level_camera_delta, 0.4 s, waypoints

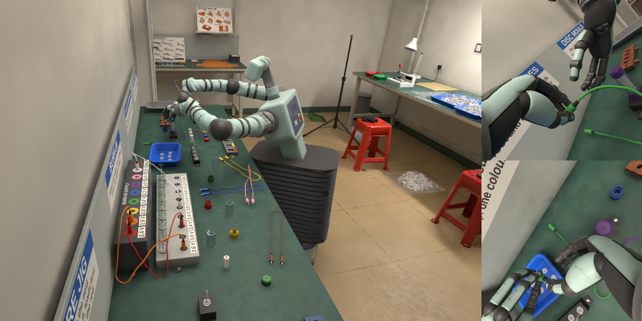R -340 577 1664, -15 27 -95, -43 85 30, 30, tips 13 18 105, 20 61 105, 6 60 105. L -348 585 1610, -39 87 29, 72 49 -50, 7, tips 13 -30 105, 20 -50 106, 5 -49 105. Base. Camera 747, 2 45 89, 100 -5 0

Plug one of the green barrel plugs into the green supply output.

R494512458506513496500t500500500i500500500m500500500 L500500500500500500493t502484494i499509497m500507497 B500500500
